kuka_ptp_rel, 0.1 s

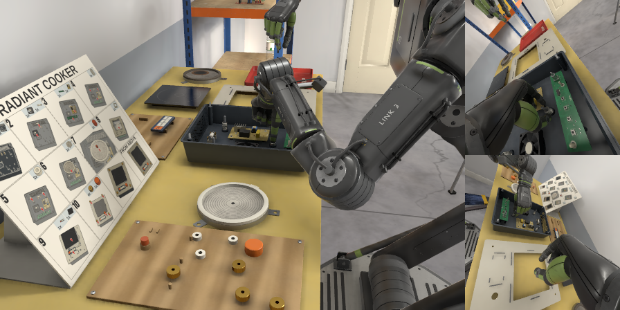R joints 80 88 -74 116 112 -63 -35, 383 -322 195, 1 1 -100, 53 85 1, 6, tips 15 32 125, 16 61 125, 6 43 74, -10 41 66, -22 39 59. L joints 35 22 -51 112 55 -76 -17, 374 -20 38, 2 -2 -100, -19 98 -3, 11, tips 15 -28 124, 15 -66 126, 6 -43 73, -10 -39 64, -22 -39 59. Torso joints 352. Base. Camera 293 965 506, 16 -87 -47, -98 -18 0

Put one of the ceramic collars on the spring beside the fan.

R: GRIP(5.8)
L: PTP_REL {A1 0.74, A2 -0.12, A3 0.32, A4 0.63, A5 0.50, A6 -0.96, A7 0.77}
L: GRIP(11.5)
L: SET_middle({middle_x 0.2, middle_y 0.1, middle_z 1.2})
L: SET_ring({ring_x 0.0, ring_y -0.9, ring_z 0.8})
